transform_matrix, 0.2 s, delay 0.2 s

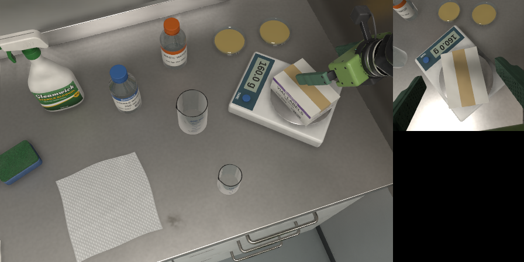R 1028 -47 1105, 54 19 -82, 33 -94 0, 104. Camera 679 335 1782, 39 -12 -91, -30 -95 0
matrix: 0.774 0.332 0.539 1.028 0.271 -0.943 0.192 -0.047 0.573 -0.003 -0.820 1.105; gripper: 0.104

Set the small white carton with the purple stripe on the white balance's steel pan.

done
